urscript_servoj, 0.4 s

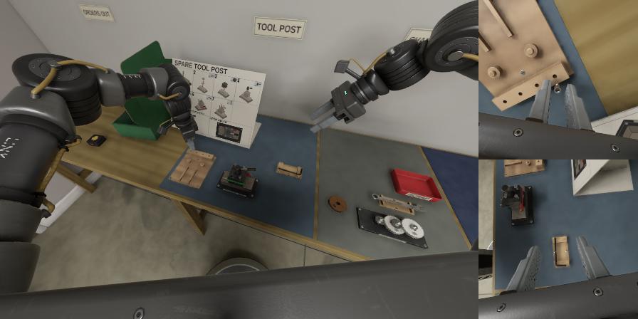R joints 111 60 -94 113 -64 25 81, 506 -269 244, 17 55 -82, 96 -30 0, 50. L joints 99 11 -117 67 -70 18 82, 628 168 49, 0 0 -100, 91 42 0, 20. Torso joints 731. Base. Head -4 51. Camera 126 -6 559, 62 -5 -78, -8 -100 0
servoj([1.9371, 1.0543, -1.6324, 1.9760, -1.1141, 0.4308, 1.4131]) # right
rq_move(139) # right
servoj([1.7279, 0.1972, -2.0468, 1.1726, -1.2179, 0.3135, 1.4323]) # left
rq_move(210) # left
set_torso([0.731])
set_base([0.000, 0.000, 0.0000])
set_head([-0.0757, 0.8971])

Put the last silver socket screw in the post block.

servoj([1.9369, 1.0537, -1.6326, 1.9752, -1.1140, 0.4308, 1.4128]) # right
servoj([1.7129, 0.1960, -2.0492, 1.1658, -1.2084, 0.3049, 1.4298]) # left
rq_move(255) # left
set_base([0.000, 0.000, -0.0004])
